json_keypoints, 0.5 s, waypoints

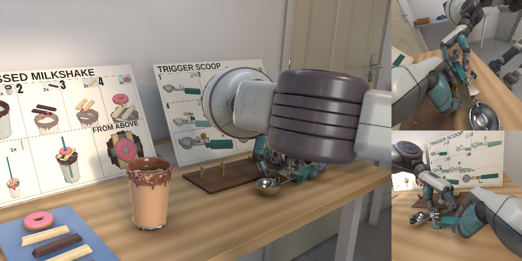R 679 133 22, 9 69 -72, 99 -13 -1, 8, tips 21 38 153, 24 77 155, 9 55 78. L 718 202 8, -40 6 -91, 9 100 2, 7, tips 24 -38 133, 27 -75 136, 9 -56 78. Camera 223 967 396, 70 -66 -29, -68 -73 2
{"right": {"points": [668.8, 50.7, 107.8, 665.1, 135.3, 21.7, 693.0, 131.6, 21.5], "thumb": [21.3, 37.6, 152.9], "index": [23.6, 76.8, 154.8], "middle": [9.2, 55.4, 78.4]}, "left": {"points": [766.6, 195.2, 117.3, 719.4, 215.7, 8.0, 717.0, 189.0, 7.3], "thumb": [24.3, -38.4, 132.8], "index": [26.9, -75.0, 135.6], "middle": [8.8, -56.2, 78.1]}}

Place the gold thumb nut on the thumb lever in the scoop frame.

{"right": {"points": [668.9, 50.8, 107.5, 669.3, 134.9, 21.3, 689.1, 132.3, 21.1], "thumb": [25.4, 70.9, 140.1], "index": [29.7, 45.7, 141.3], "middle": [9.2, 54.7, 78.9]}, "left": {"points": [764.8, 198.8, 134.7, 720.0, 214.4, 24.1, 718.7, 194.5, 23.6], "thumb": [24.5, -43.6, 131.0], "index": [27.1, -69.3, 132.5], "middle": [8.8, -56.2, 78.0]}}
